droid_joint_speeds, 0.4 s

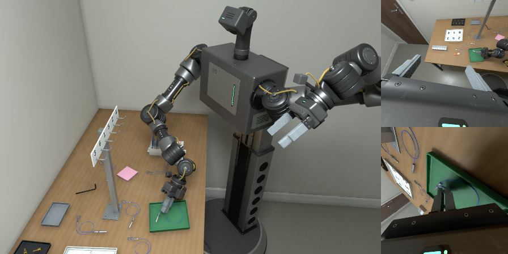R joints 54 -4 -100 83 -37 -67 41, 483 117 27, 61 21 -77, -76 -12 -64, 5. L joints 54 129 -14 127 -54 35 -87, 324 486 609, 72 -17 -67, -52 -77 -36, 110. Torso joints 834. Camera 855 890 1063, -44 -69 -57, -85 52 3

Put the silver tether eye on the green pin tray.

[-0.02, 0.01, 0.07, 0.04, -0.08, -0.04, 0.01, 0.80, 0.00, 0.00, 0.00, 0.00, 0.00, 0.00, 0.00, 0.00, 0.000]
